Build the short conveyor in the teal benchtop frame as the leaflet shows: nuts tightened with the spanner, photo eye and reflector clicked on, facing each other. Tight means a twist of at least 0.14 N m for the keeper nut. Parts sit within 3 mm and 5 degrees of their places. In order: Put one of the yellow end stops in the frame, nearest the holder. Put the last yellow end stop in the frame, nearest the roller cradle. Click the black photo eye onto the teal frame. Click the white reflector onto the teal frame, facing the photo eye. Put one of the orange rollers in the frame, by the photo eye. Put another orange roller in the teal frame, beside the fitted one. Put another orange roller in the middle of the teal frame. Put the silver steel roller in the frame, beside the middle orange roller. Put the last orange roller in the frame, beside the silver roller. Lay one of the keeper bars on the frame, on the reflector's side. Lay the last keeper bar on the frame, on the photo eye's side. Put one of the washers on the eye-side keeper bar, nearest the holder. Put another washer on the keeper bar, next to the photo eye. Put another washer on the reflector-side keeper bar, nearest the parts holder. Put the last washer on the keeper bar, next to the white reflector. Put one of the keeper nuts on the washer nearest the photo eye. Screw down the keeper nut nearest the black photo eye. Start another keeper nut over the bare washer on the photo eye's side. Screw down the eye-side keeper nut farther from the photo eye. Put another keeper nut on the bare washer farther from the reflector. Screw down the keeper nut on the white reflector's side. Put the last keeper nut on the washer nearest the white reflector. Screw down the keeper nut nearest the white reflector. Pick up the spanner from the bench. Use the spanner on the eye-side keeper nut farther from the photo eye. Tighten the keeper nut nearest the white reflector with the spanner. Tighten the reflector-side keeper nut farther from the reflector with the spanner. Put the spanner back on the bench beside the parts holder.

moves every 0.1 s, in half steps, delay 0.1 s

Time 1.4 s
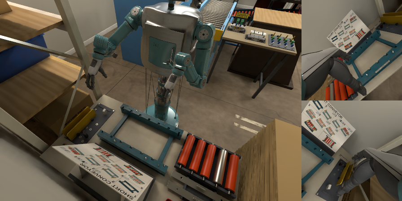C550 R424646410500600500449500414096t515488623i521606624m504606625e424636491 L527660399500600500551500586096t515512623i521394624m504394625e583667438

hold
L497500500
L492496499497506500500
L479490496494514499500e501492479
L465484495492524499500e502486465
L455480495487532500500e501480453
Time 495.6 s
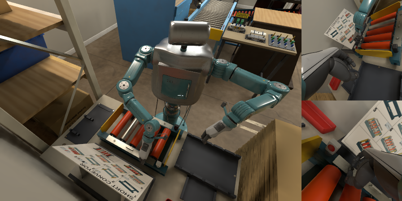C550 R494718324499600499453498412007t516532606i520563607m507545571e462654404 L575674335499600500589501545020t515471625i521436625m504436625e660633379

Rt491503500i507495500
Rt497504499i503495499
Rt501506499i498494498
Rt505507499i496493498
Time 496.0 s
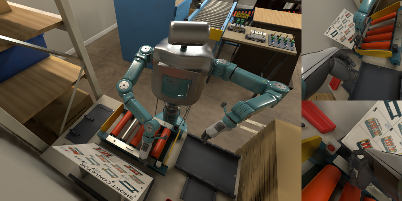C550 R494718324499600499453498412001t507535605i528557607m507545571e462654404 L575674335499600500589501545020t515471625i521436625m504436625e660633379

Rt505505500
Rt505503499i497497499
Ri497497498
Rt505503498i496498498
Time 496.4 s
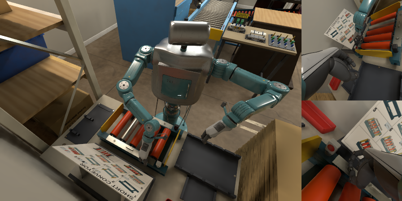C550 R494718324499600499453498412000t510537606i526555607m507545571e462654404 L575674335499600500589501545020t515471625i521436625m504436625e660633379

Rt505503498i496498498
Rt506503498i496498498
Rt506503498i496497498
Rt506504498
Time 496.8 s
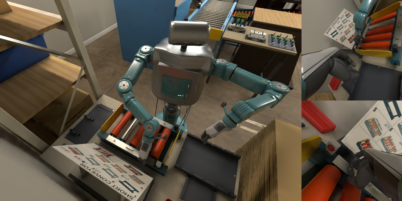C550 R494718324499600499453498412001t514535606i521557608m507545571e462654404 L575674335499600500589501545020t515471625i521436625m504436625e660633379

hold
Rt502499500i499501500
Rt501498499i499504500
Rt501497499i499505500
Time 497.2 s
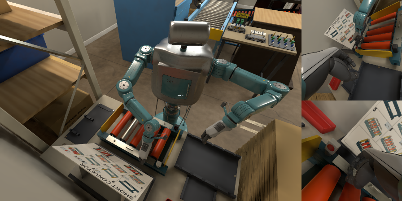C550 R493718324499600499453498412003t517534606i518559608m507545571e462654404 L575674335499600500589501545020t515471625i521436625m504436625e660633379

Rt499498499i502503499
Rt494500500i506501500
Rt490502500i509498500
Rt490503500i509496500
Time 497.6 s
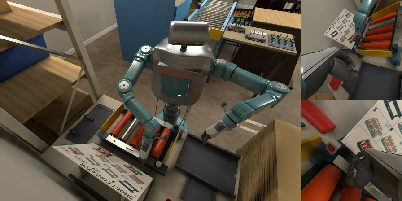C550 R494718324499600499453498412007t514532606i522562607m507545571e462654404 L575674335499600500589501545020t515471625i521436625m504436625e660633379

Rt494503500i504495500
Rt500505500i500494499
Rt504506499i496493498
Rt505506499i496494498
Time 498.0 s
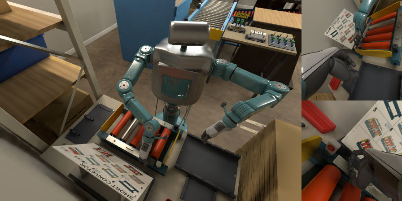C550 R494718324499600499453498412000t508536606i527556607m507545571e462654404 L575674335499600500589501545020t515471625i521436625m504436625e660633379

Rt505504499
Ri497497499
Rt505502498i497497498
Rt505502498i496498498
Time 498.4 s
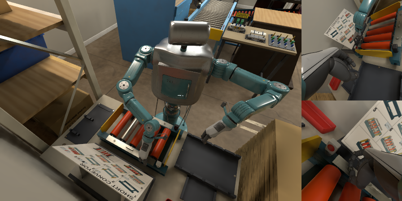C550 R494718324499600499453498412000t510537606i525555608m507545571e462654404 L575674335499600500589501545020t515471625i521436625m504436625e660633379

Rt506503498
Rt506503498i496497498
Rt506504498i497497498
hold
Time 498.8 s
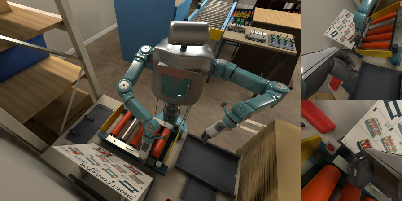C550 R493718324499600499453498412001t515535606i521557608m507545571e462654404 L575674335499600500589501545020t515471625i521436625m504436625e660633379

Rt504504498i499496498
Rt502499499i499502500
Rt502497499i499505500
Rt500497499i500505499
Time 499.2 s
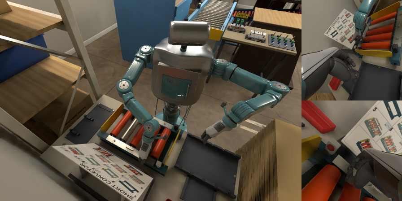C550 R493718324499600499453498412003t518534606i518559608m507545571e462654404 L575674335499600500589501545020t515471625i521436625m504436625e660633379

Rt496499500i504502500
Rt491501500i508499500
Rt489502500i510496500
Rt492503500i506496500
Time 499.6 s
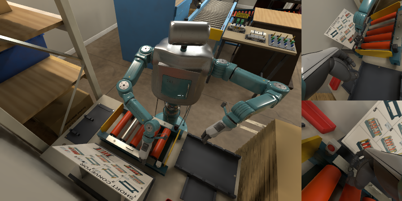C550 R494718324499600499453498412006t512532606i524562607m507545571e462654404 L575674335499600500589501545020t515471625i521436625m504436625e660633379

Rt497504500i501495499
Rt502506500i497494499
Rt505507499i496493498
Rt505504499
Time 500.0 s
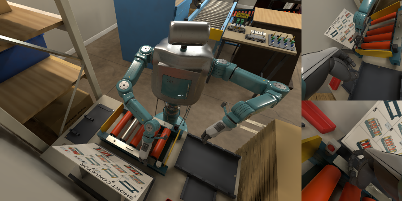C550 R494718324499600499453498412000t508537606i527556607m507545571e462654404 L575674335499600500589501545020t515471625i521436625m504436625e660633379

Rt505503499
Ri497497498
Rt505503498i496498498
Rt506503498i496498498
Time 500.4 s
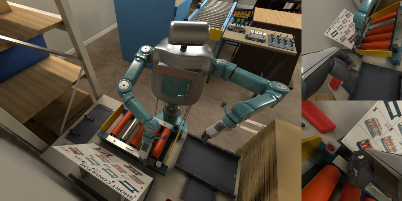C550 R494718324499600499453498412000t510537606i525555607m507545571e462654404 L575674335499600500589501545020t515471625i521436625m504436625e660633379

Rt506503498i496498498
Rt506503498i496497498
Rt505504497
Rt505504497
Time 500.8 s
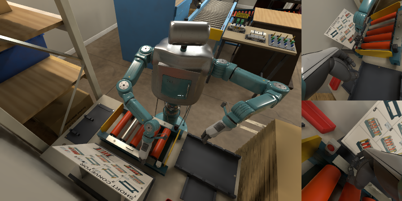C550 R493718324499600499453498412002t515535606i520558607m507545571e462654404 L575674335499600500589501545020t515471625i521436625m504436625e660633379

Rt502499499i499501500
Rt502498499i500504500
Rt501497500i500505500
Rt498498500i503503500
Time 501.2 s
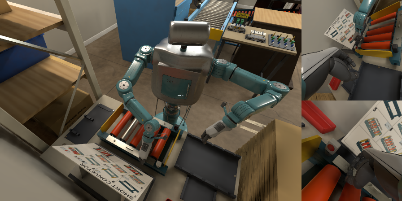C550 R494718324499600499453498412005t518533605i518560607m507545571e462654404 L575674335499600500589501545020t515471625i521436625m504436625e660633379

Rt493500500i507500500
Rt489502500i509497500
Rt490503500i507496500
Rt495503500i503496499
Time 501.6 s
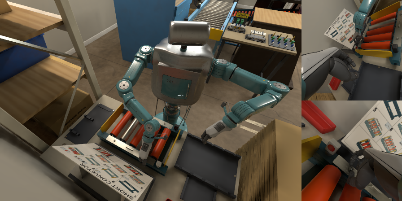C550 R494718324499600499453498412005t510533606i526561607m507545571e462654404 L575674335499600500589501545020t515471625i521436625m504436625e660633379

Rt501505500i499494499
Rt504507499i496493498
Rt505505499
hold
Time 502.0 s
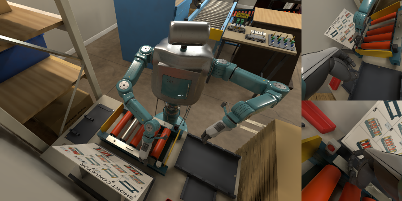C550 R494718324499600499453498412000t508537606i526555607m507545571e462654404 L575674335499600500589501545020t515471625i521436625m504436625e660633379

Rt505503498i497497498
Rt505503498
Rt506502498i496498498
Rt506503498i496498498
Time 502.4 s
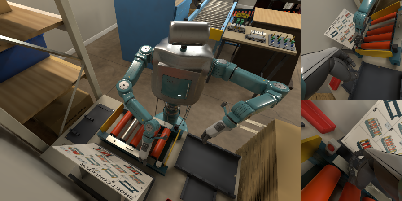C550 R494718324499600499453498412000t511536606i525556607m507545571e462654404 L575674335499600500589501545020t515471625i521436625m504436625e660633379

Rt506503498i496497498
Rt506504498i497497498
hold
Rt502499500i498500500
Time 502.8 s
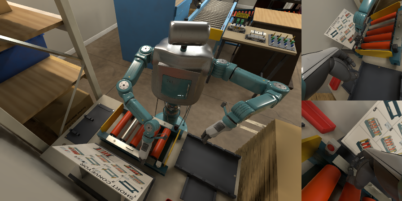C550 R493718324499600499453498412002t517535606i519558607m507545571e462654404 L575674335499600500589501545020t515471625i521436625m504436625e660633379

Rt502498499i499503500
Rt501497499i499505500
Rt499498499i501504499
Rt495499500i505502500
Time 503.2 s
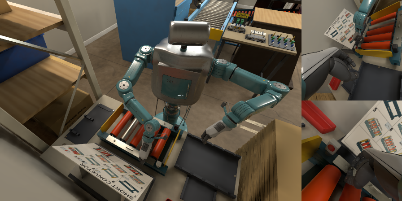C550 R494718324499600499453498412006t518532605i518562607m507545571e462654404 L575674335499600500589501545020t515471625i521436625m504436625e660633379

Rt491501500i509498500
Rt489503500i509496500
Rt493503500i505495500
Rt499505500i501495499
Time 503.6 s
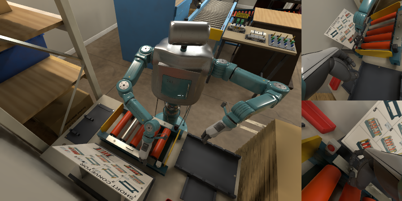C550 R494718324499600499453498412004t508533605i528560607m507545571e462654404 L575674335499600500589501545020t515471625i521436625m504436625e660633379

Rt504506499i497493498
Rt505507499i496493498
Rt504504499i496496499
Rt505503499
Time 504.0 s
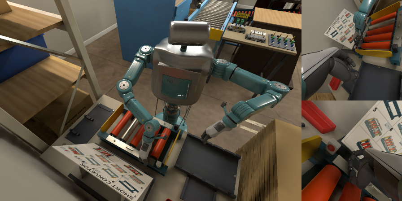C550 R494718324499600499453498412000t509537606i526555607m507545571e462654404 L575674335499600500589501545020t515471625i521436625m504436625e660633379

hold
Rt505503498i497497498
Rt505503498i496498498
Rt506503498
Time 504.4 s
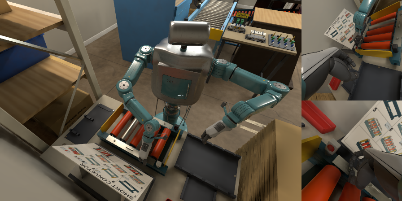C550 R494718324499600499453498412000t512536606i524556608m507545571e462654404 L575674335499600500589501545020t515471625i521436625m504436625e660633379

Rt506503498i496497498
Rt506504498
hold
Rt502499499i500502499
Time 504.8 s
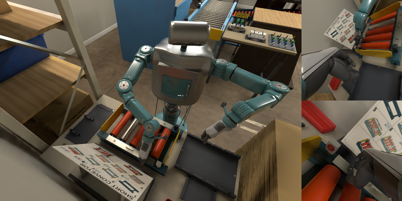C550 R493718324499600499453498412002t517534606i518558608m507545571e462654404 L575674335499600500589501545020t515471625i521436625m504436625e660633379

Rt501498499i499505500
Rt500497499i500505499
Rt497498500i503503500
Rt492500500i507499500
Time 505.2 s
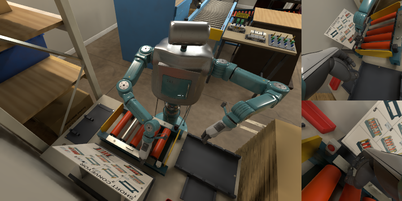C550 R494718324499600499453498412007t518532605i518562607m507545571e462654404 L575674335499600500589501545020t515471625i521436625m504436625e660633379

Rt489502500i509496500
Rt491503500i507495500
Rt497504500i503495500
Rt502506500i499494499
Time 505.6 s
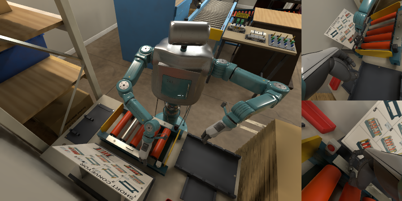C550 R494718324499600499453498412003t507534605i528559607m507545571e462654404 L575674335499600500589501545020t515471625i521436625m504436625e660633379

Rt505507499i496493498
Rt505505499
Ri497497499
Rt505503498i497497498
